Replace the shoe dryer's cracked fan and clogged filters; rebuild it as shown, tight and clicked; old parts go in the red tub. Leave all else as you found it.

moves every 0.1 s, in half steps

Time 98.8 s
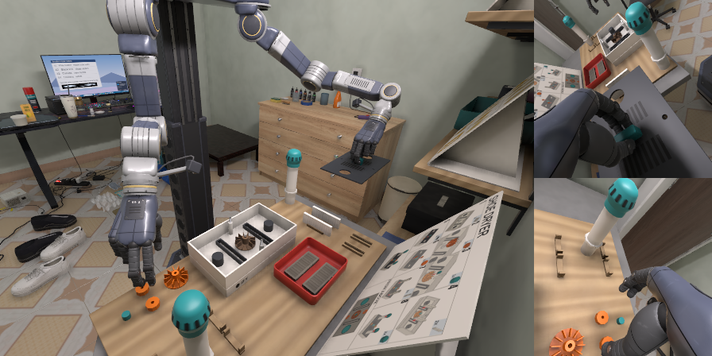C528 R447599345499600500517500401075t515502625i524591626m506592625r490540566l478540558e413565441 L584590457500600500569500572009t515465624i524441625m506441625r490459559l480462554e549531524

R571498562500440498500
R574498560500442500500
R572498560500442500500
R571498562502442498500
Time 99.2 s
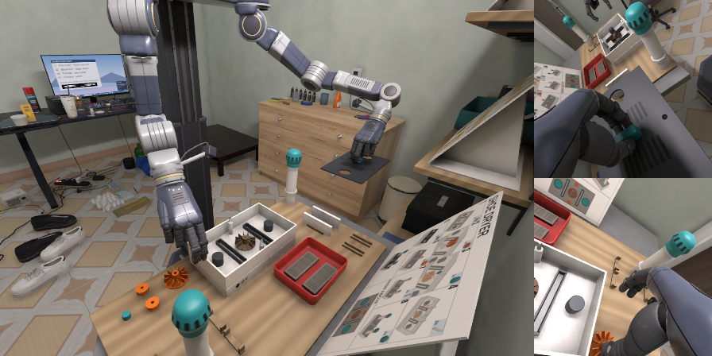C528 R463599358499600500558500419075t515502625i524591626m506592625r490540566l479540559e412565446 L584590457500600500569500572009t515465624i524441625m506441625r490459559l480462554e549531524

R571498562502442498500
R572498560500442498500
R572500560500442500500
R570508560500442500500
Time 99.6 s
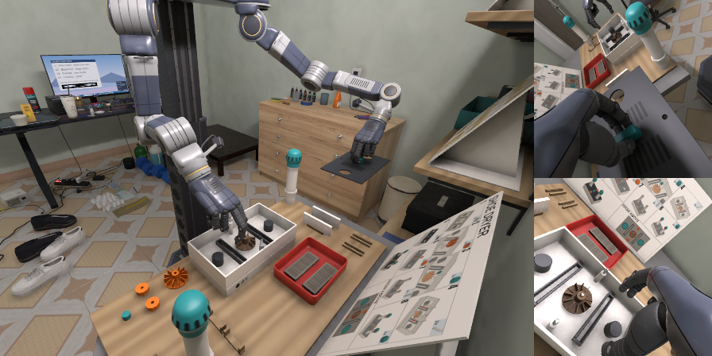C528 R480599372499600500587501451075t515502625i524591626m506592625r490540566l479540559e412565443 L584590457500600500569500572009t515465624i524441625m506441625r490459559l480462554e549531524

R562518553500448498500e501498468
R537540535502468498500
R511552513
R500536504500498498500
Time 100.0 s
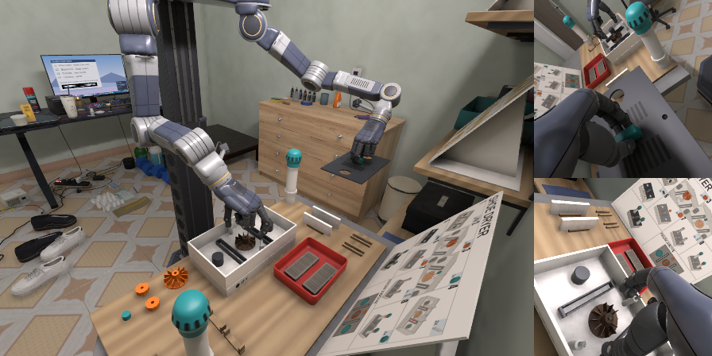C528 R489605380499600500597501475075t515502625i524591626m506592625r490540566l479540559e412565440 L584590457500600500569500572009t515465624i524441625m506441625r490459559l480462554e549531524

R496512500
hold
hold
R498514500t500503500i499497500m500496500
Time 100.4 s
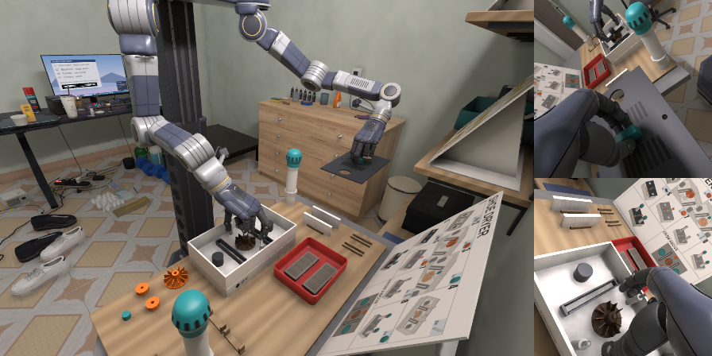C528 R489608380500600500597500476075t515502625i524591626m506592625r490540566l479540559e412565440 L584590457500600500569500572009t515465624i524441625m506441625r490459559l480462554e549531524

R498530500t500504500i499496500m500495500
R498532500i500496500m500495500
R498524500t500504500i500496500m500495500
R496512500i500496500m500495500
